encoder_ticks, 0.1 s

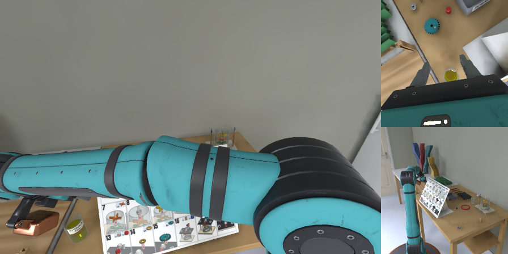R joints -80 8 96 -31 75 -89, 293 652 940, 50 -4 -86, -6 -100 0, 72. Base. Camera -66 252 1393, 88 6 -47, 7 -100 -1
1141,2136,3141,1692,2899,1040,72,0,0,2048

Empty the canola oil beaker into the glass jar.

1110,2121,3178,1688,2863,1029,72,0,0,2048
